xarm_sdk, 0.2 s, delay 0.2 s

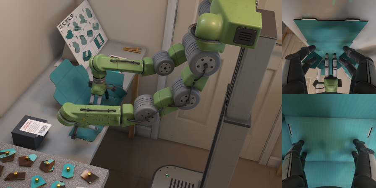R 540 12 15, 0 0 -100, -1 100 0, 126, tips 19 -74 147, 18 72 147, -18 74 146, -18 -74 147. L 534 181 40, -3 -67 -74, 100 -5 1, 72, tips 19 44 147, 18 -44 147, -18 -43 147, -18 37 146. Base. Camera 63 1290 1135, 16 -78 -61, -96 -26 7
right.set_servo_cartesian([540.0, 12.1, 15.0, 179.9, 0.1, -179.2])
right.set_gripper_position(850)
right.move_thumb(18.9, -73.9, 146.8)
right.move_index(18.4, 72.4, 147.0)
right.move_middle(-18.4, 73.8, 145.9)
right.move_ring(-18.4, -74.2, 146.7)
left.set_servo_cartesian([533.7, 180.6, 40.2, 179.5, 42.4, 87.0])
left.set_gripper_position(484)
left.move_thumb(18.5, 44.1, 146.8)
left.move_index(18.4, -43.6, 146.9)
left.move_middle(-18.4, -43.3, 147.0)
left.move_ring(-18.4, 37.3, 145.7)
base.move(0.0, 0.0, 0.0)

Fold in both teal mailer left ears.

right.set_servo_cartesian([542.5, 12.5, 4.4, 180.1, 0.0, -178.6])
right.set_gripper_position(773)
right.move_thumb(17.3, -69.4, 148.8)
right.move_index(18.4, 66.9, 149.2)
right.move_middle(-18.4, 74.7, 146.9)
right.move_ring(-18.4, -69.0, 148.1)
left.set_servo_cartesian([539.4, 178.2, 37.6, 179.9, 42.0, 86.8])
left.set_gripper_position(715)
left.move_thumb(18.5, 63.1, 146.9)
left.move_index(18.4, -63.4, 147.0)
left.move_middle(-18.4, -63.4, 147.1)
left.move_ring(-18.4, 83.8, 139.9)
